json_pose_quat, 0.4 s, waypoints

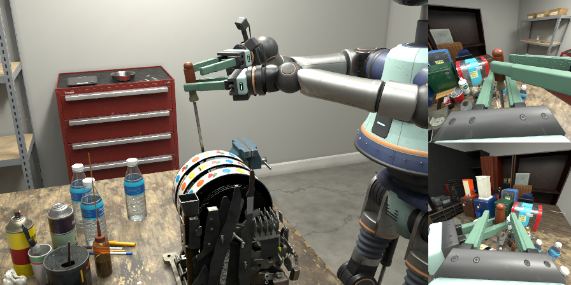R 700 51 1337, 91 41 -9, 40 -91 -9, 48. L 717 59 1304, 85 -51 -11, -51 -86 6, 22. Camera 941 1044 1540, -25 -90 -35, -96 28 -2
{"right": {"position": [0.700, 0.051, 1.337], "rotation": [0.171, -0.729, -0.120, -0.652], "gripper": 0.048}, "left": {"position": [0.717, 0.059, 1.304], "rotation": [0.197, 0.724, -0.178, 0.637], "gripper": 0.022}}

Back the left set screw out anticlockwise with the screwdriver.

{"right": {"position": [0.705, 0.054, 1.335], "rotation": [0.174, -0.729, -0.123, -0.651]}, "left": {"position": [0.717, 0.059, 1.300], "rotation": [0.200, 0.722, -0.177, 0.638], "gripper": 0.000}}
